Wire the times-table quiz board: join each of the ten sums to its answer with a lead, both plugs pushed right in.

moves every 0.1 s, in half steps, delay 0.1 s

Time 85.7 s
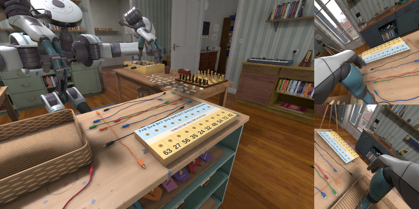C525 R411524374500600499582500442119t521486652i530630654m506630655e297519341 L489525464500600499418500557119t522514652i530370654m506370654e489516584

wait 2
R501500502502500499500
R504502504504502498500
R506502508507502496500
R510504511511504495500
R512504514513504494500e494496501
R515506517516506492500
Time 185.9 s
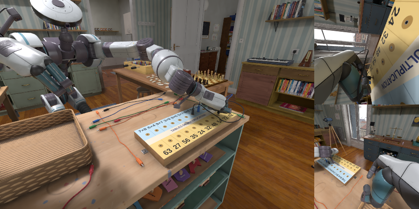C525 R436534345528588539582500442011t524536633i526581635m508554593e288520342 L576580404556564552427508568000t524456633i527430635m509444578e483514495

Lt502492497i502509496
Lt502491496i502510495
L501508502
L501512502
L501518502
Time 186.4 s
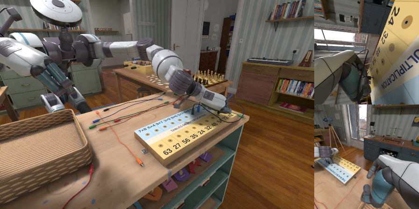C525 R435534345528588539582500442011t524536633i526581635m508554593e288520342 L576580404556564552427508568000t524456633i527430636m509444578e483515495

L501520502
L503518501
hold
hold
hold
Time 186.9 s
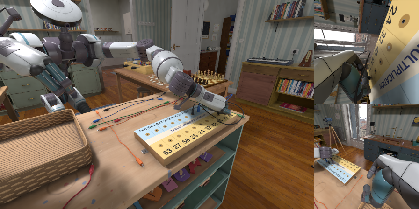C525 R435534345528588539582500442011t524536633i526581635m508554593e288520342 L576581404556564552427508568000t523455632i527430636m509444578e483516495

hold
hold
L501512502
hold
hold
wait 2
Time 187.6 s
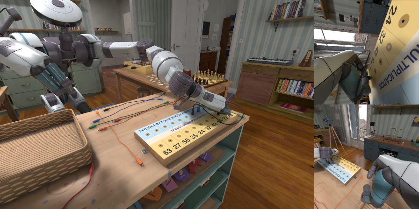C525 R435534345528588539582500442011t524536633i526581635m508554593e288520342 L576582404556564552427508568000t523455632i527430636m509444578e483516495

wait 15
L501504502
L501498502t502495498i501506497m500501504
L504492503t501500500i500499499m500500507
L504484504t500504501i499494500m500501512
L505478506t500504501i499493500m500500508e502482504
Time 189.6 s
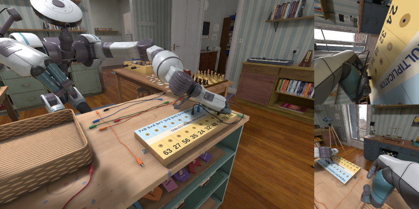C525 R436535345528588539582500442011t524536633i526581635m508554593e288520342 L576581404556564552427508568000t524457633i527428635m509445585e484515496

L505474506t500504500i499494500m500500507
Lt500502500i500498500m500501504
L500496500
Li500501500
Lt500499500
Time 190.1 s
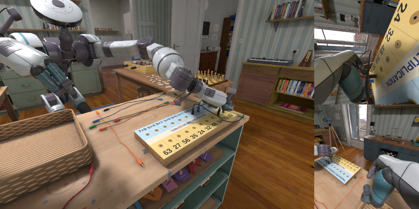C525 R436534345528588539582500442011t524536633i526581635m508554593e288520342 L577577405556564552427508568005t524461633i526423635m509446593e484512496

hold
hold
hold
hold
L498500501
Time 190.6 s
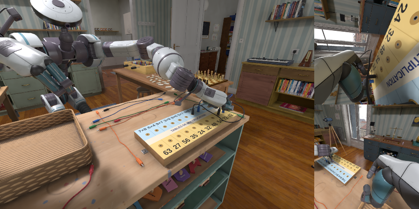C525 R436534345528588539582500442011t524536633i526581635m508554593e288520342 L577577405556564552427508568004t524460633i526424635m509446593e484512496

hold
hold
hold
hold
hold
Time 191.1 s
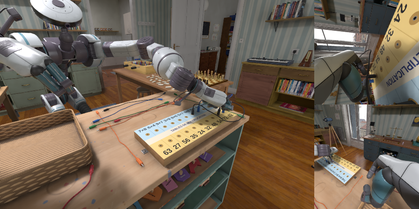C525 R436534345528588539582500442011t524536633i526581635m508554593e288520342 L577577405556564552427508568004t524460633i526424635m509446593e484512497

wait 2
Lt500498500i500503500
Lt500496500i501505500
L500502500t500496500
Lt500496500i501505500
Lt500497500i500505500
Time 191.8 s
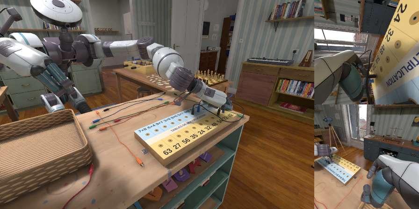C525 R436534345528588539582500442011t524536633i526581635m508554593e288520342 L577577405556564552427508568000t524456633i527428635m509446593e484512497

Lt500497500i500502500
Lt500496500i500499500
Lt501496498i501505498m500500499
Lt501491495i502511495m500500496
Lt502487492i503516492
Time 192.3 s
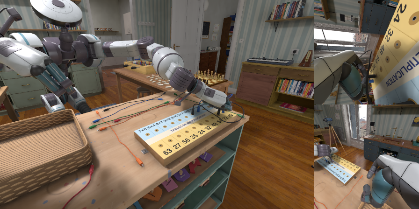C525 R436534345528588539582500442011t524536633i526581635m508554593e288520342 L577577405556564552427508568000t524453634i527430636m509446593e484512497

Lt502486492i503515492m500500496
Lt502485492m500500496
L502504499m500500496
L502506499m500500496
L500510500m500500496
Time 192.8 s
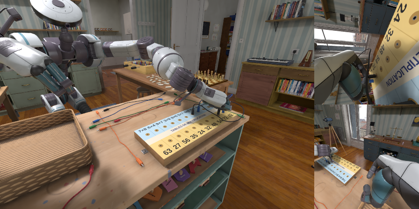C525 R436534345528588539582500442011t524536633i526581635m508554593e288520342 L577577405556564552427508568000t524454634i527432636m509446586e484513497

L500516500
L500524500m500500496
L502530499
L502532499
Li503515492m500499498
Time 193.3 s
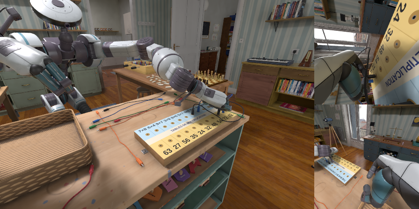C525 R435534346528588539582500442011t524536633i526581635m508554593e288520342 L577578405556564552427509568000t522454634i527432635m509446581e484514496

L501530502
hold
hold
hold
hold
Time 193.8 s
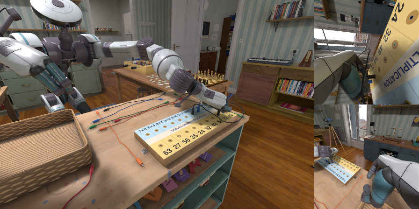C525 R435534345528588539582500442011t524536633i526581635m508554593e288520342 L577579405556564552427509568000t522453633i527432635m509445579e484514496

L501522502
L501520502t504487493i502513493
L501514502t503495496i501505496m500500504
L500508500t502506501i499493500m499499509
L500502500t502511500i498488500m499501513
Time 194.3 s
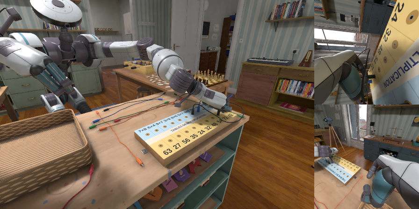C525 R435534345528588539582500442011t524536633i526581635m508554593e288520342 L577579405556564552427509568000t522453633i528432634m509445581e484514496

L498498501t502512501i498487502
Lm500501505
L496490497t501503500i500497500m500500502
L490480489
L486458485t500499500i500501500e496474491
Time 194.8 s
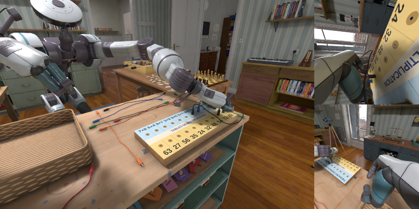C525 R436534345528588539582500442011t524536633i526581635m508554593e288520342 L576577404556564552427508568012t525465633i526419635m508446593e484513496

L484434486e496458496
L480410492497500504500e500446509
L467394496487502513500e510438538
L443396502478504522500e518434563
L407422506472506529500e523444582
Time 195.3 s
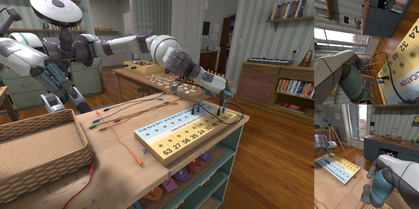C525 R436535345528588539582500442011t524536633i526581635m508554593e288521342 L568556402552572546428508569011t524464633i526419635m508446593e485500503

L377456505472508534500e524464589
L363484503470508535500e524488584
L362498501471506537500e522500576
L364504500471506537500e518506572
L363508503471506537500e515514566
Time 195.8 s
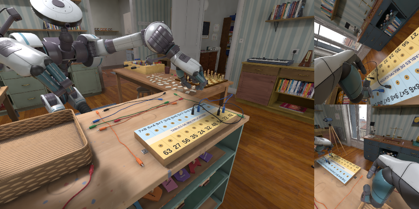C525 R436534345528588539582500442011t524536633i526581635m508554593e288520342 L535551401532592522431506572011t524464633i526419635m508446593e490495523

L361514504471506537500e515528562
L363514503472506538500e513532558
L365516502472506538500e511532548
L364518500474506537500e510540547
L362518501474506537500e508540543
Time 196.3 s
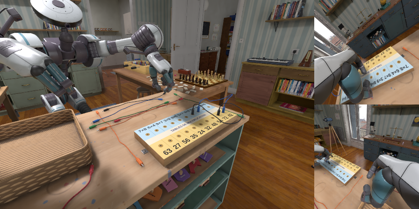C525 R436534345528588539582500442011t524536633i526581635m508554593e288521342 L500554401504600498433504575011t524464633i526419635m508446593e493502537

L362522501473506540500e507550537
L366528500473506540500e506556535
L367538497475506539500e505562529
L369546493474504537500e503570519
L373558491474504537500e501586515
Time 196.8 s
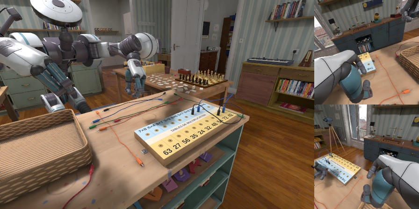C525 R436534345528588539582500442011t524536633i526581635m508554593e288520342 L466561399473594477436501577011t524464633i526419635m508446593e495515544

L385574488473504540500e496600511
L405586484476504537500
L434592484479504530500
L461584484486504521500
L482570487493502512500e489556496
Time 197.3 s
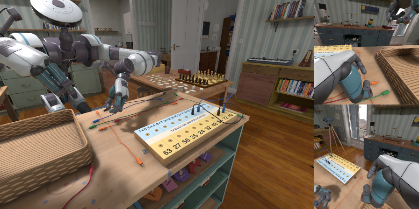C525 R436535345528588539582500442011t524536633i526581635m508554593e288521342 L444580395450578463439499579011t524464633i526419635m508446593e493539546

L490550489e493532495
L496526496e496516497
Le497508499
hold
hold
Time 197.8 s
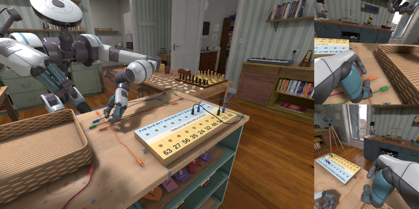C525 R436534345528588539582500442011t524536633i526581635m508554593e288520342 L442586394448576462439498580011t524464633i526419635m508446593e492543545

L493514481
L484526463
L480534461
L484532472e494520470
L488526486499498498500
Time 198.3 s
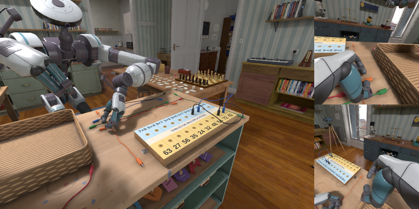C525 R436535345528588539582500442011t524536633i526581635m508554593e288520342 L439592387448577462440498580011t524464633i526419635m508446593e491548538

L489520492
hold
L499506498
hold
hold
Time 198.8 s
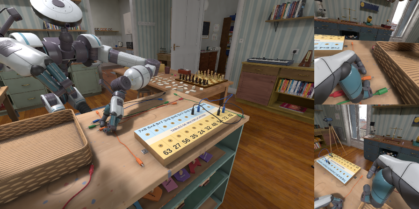C525 R436534345528588539582500442011t524536633i526581635m508554593e288520342 L438595386449577462439499579011t524464633i526419635m508446593e490550537

hold
L500502500
L500506500
L500508500
L500500500
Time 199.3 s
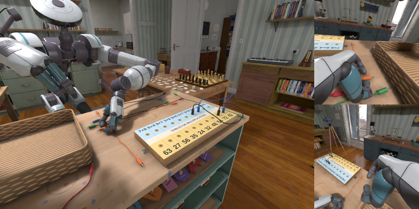C525 R436534345528588539582500442011t524536633i526581635m508554593e288520342 L438595386449577462439499579011t525464633i526419635m508446593e490550537

Lt499499500m501499500
hold
hold
hold
hold
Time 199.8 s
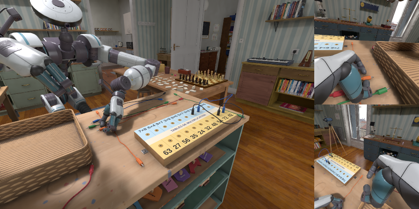C525 R435534345528588539582500442011t524536633i526581635m508554593e288520342 L438595386449577462439499579011t524464633i526419635m509445593e490550537

Li500502500
Lt500496500i500505500m499501500
hold
Li500505500
Lt500497500i501505500
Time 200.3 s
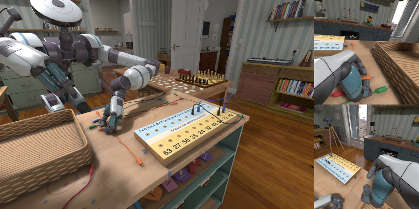C525 R436534345528588539582500442011t524536633i526581635m508554593e288520342 L438595386449577462439499579005t524460633i526424636m508446593e490550537

Li501505500
Lt500497500i501505500
Lt500496500i501505500
Lt500496500i500505500
Lt500498498i500503498
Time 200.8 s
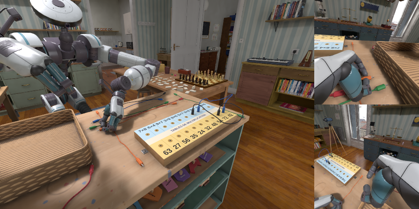C525 R436534345528588539582500442011t524536633i526581635m508554593e288520342 L438595386449577462439499579000t524458634i528430636m508446593e490550537

Lt501493497i501507496m501500497
Lt501489495i502510494m501501496
Lt501490496
Lm500500496
Lt501490495i502511494m500500496
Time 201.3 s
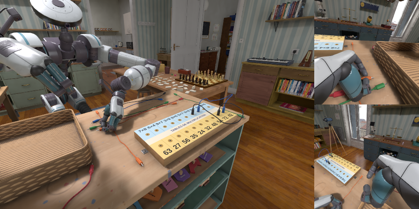C525 R436534345528588539582500442011t524536633i526581635m508554593e288520342 L438595386449577462439499579000t524457633i527431636m509446589e490550537

Lm500500496
Lt501491496i502510495m500500496
Lt501490495m500500496
Lm500500496
Li502511494m500500496
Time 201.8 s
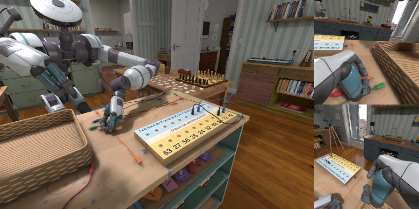C525 R436534345528588539582500442011t524536633i526581635m508554593e288520342 L438595386449577462439499579000t524457633i527431636m509446583e490550537

L502492499t501494497i501507496m500500496
L503476501t501495498i501506497m500499497
L510452502502500499500
L515432504504500496500m500498499e513446498
L529420505507500488500e516420492
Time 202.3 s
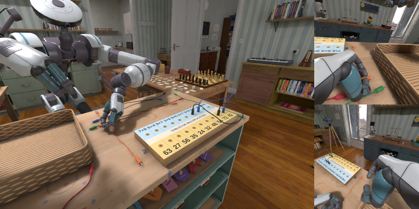C525 R436534345528588539582500442011t524536633i526581635m508554593e288520342 L440587387449578462439498579000t524457633i527431636m509445579e491545537

L549414509515498477500
L568418511522496471500
L582424513522496469500t501494497i501507496
L590440516522498469500t501492497i501508496
L597448516522496469500i502509495e502418495
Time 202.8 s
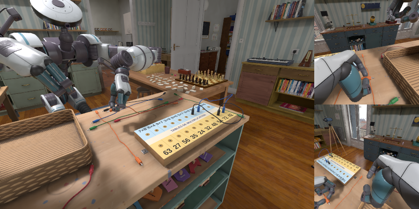C525 R436534345528588539582500442011t524536633i526581635m508554593e288520342 L458568390469592474437500577000t524457633i527431636m509444578e494522535

L600454517525496470500t501491496i502510495e499420494
L600458517525496470500t502490495i502511494e496428488
L601460515523496471500e495440485
L601466515522496469500e494448483
L604466511522494469500e492448479
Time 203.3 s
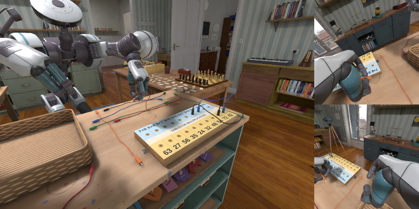C525 R436534345528588539582500442011t524536633i526581635m508554593e288520342 L484558395494600493434502575000t524457633i527431636m509444578e493506533

L604472511524494468500e491452478
L605476508525494470500e490458471
L606482508525496470500e490466471
L607488505525496470500e489472465
L609492504524494468500e489476463
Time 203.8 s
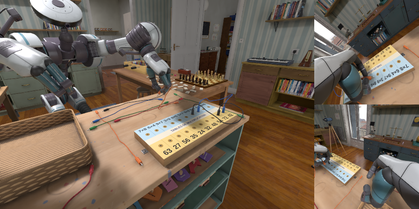C525 R436534345528588539582500442011t524536633i526581635m508554593e288520342 L511552398519597514432503573000t524457633i527431636m509444578e491496526

L609498504524494468500e488480457
L610504501525494470500e487488451
L609506499525494470500e486494449
L610512501525494470500e487504446
L611514499525496470500e487508442
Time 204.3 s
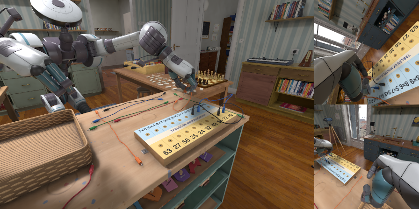C525 R436535345528588539582500442011t524536633i526581635m508554593e288521342 L540552400540584536429505570000t524457633i527431636m509444578e488494514

L610518497525496470500e482516437
L604534493523496471500e481526429
L595552489521496474500
L574574483515498481500
L545590482508500489500
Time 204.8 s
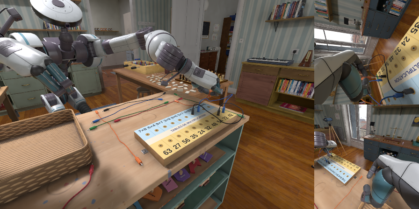C525 R436535345528588539582500442011t524536633i526581635m508554593e288520342 L565560400554566552427506568000t524457633i527431636m509444578e483501497

L521594483e490558467
L507582488e493546477
L503558492e496532487
L501530497499500498500t502491496i502509495e497518495
Lt501494497i501506496
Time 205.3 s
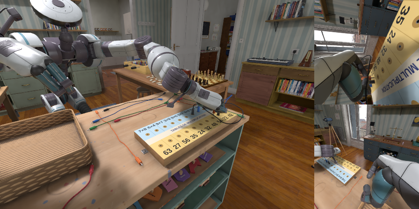C525 R436535345528588539582500442011t524536633i526581635m508554593e288520343 L568577397555564553427507568000t524457633i527431636m509444578e481512491

Lt501495498i501506497
hold
hold
hold
hold
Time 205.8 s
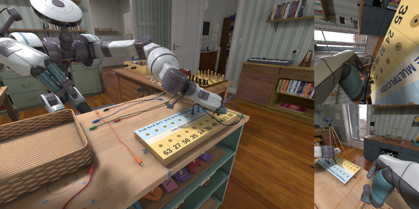C525 R436535345528588539582500442011t524536633i526581635m508554593e288520343 L568577397556564553427507568000t524457633i527431636m509444578e481512491

hold
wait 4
L497504499499500498500
L496508497496500497500
L495512498496500497500
L498512501
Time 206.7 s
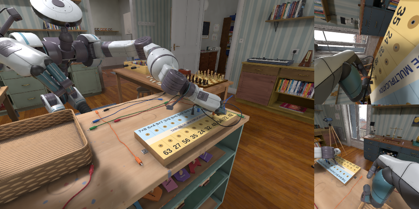C525 R436534345528588539582500442011t524536633i526581635m508554593e288520343 L567578397556564552427509568000t524457633i527431636m509444578e481512491

L497512499499500498500
L496510497
hold
L497504499t501494497
Lt501493497i501508496
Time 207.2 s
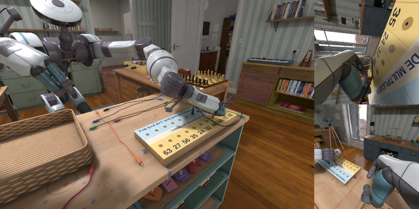C525 R436534345528588539582500442011t524536633i526581635m508554593e288520343 L567580396557564551427510568000t524457633i527431636m509444578e481513491

Lt502492496i502509495
Lt502491496
Lt502490496i502510494
Lt502489496i502511494
hold
